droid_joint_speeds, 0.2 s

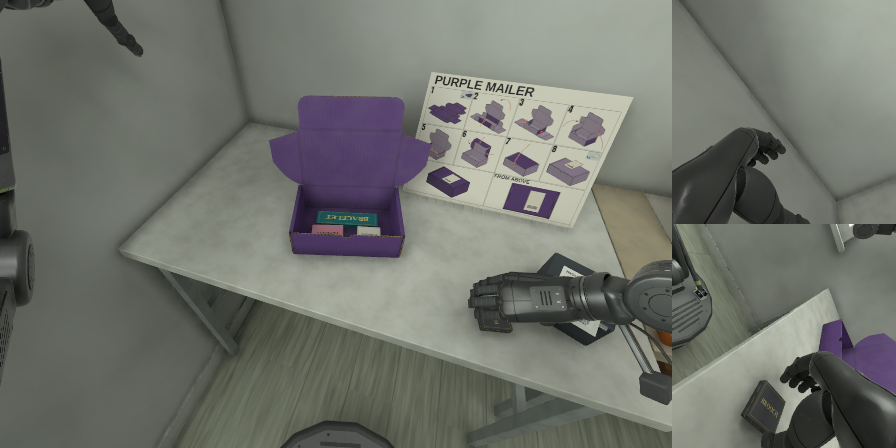R joints 71 88 -88 127 95 -38 -65, 355 -282 46, 37 -7 -93, 5 100 -5, 65, tips 15 8 124, 21 86 125, 4 88 125, -12 88 122, -28 90 109. L joints 72 41 -15 97 42 -76 14, 619 330 431, 64 -6 -77, -76 7 -64, 84, tips 15 3 125, 21 -96 125, 4 -96 125, -13 -96 122, -27 -95 107. Torso joints 257. Base. Head 3 44. Camera 108 4 544, 67 4 -74, 5 -100 0

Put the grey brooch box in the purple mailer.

[-0.11, -0.06, -0.07, -0.07, -0.09, 0.14, -0.03, 0.31, 0.000, -0.019, 0.000, 0.000, 0.009, 0.000, 0.000, 0.000, 0.000, 0.000, 0.000, 0.000, 0.000, 0.000, 0.000, 0.00, 0.00, 0.00, 0.00, 0.00, 0.00, 0.00, 0.12, 0.000, 0.000, 0.000, 0.000, 0.000, 0.000, 0.000, 0.000, 0.000, 0.000, 0.000, 0.000, 0.000, 0.000, 0.000, 0.000, 0.000, 0.000, 0.00, 0.00, 0.00]
